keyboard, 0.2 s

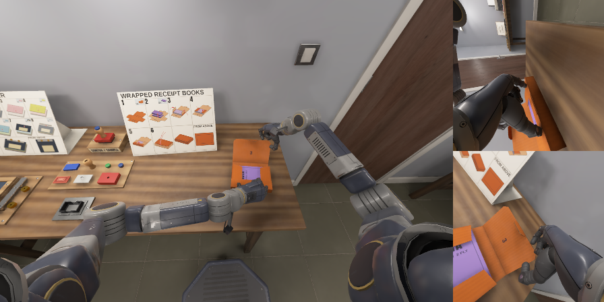R 182 554 505, -6 100 -6, -48 3 88, 28, tips 16 17 106, 16 77 107, 6 44 74, -10 40 66, -21 39 60. L 108 614 323, 9 63 77, -100 2 9, 68, tips 12 10 122, 15 -103 124, 6 -44 74, -10 -40 66, -21 -39 60. Base. Head -4 50. Camera 651, 0 77 64, 100 0 0

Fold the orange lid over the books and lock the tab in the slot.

R> d2 r8 s18 k1 q6 j1 x2 index 0 -1 -1 L> x15
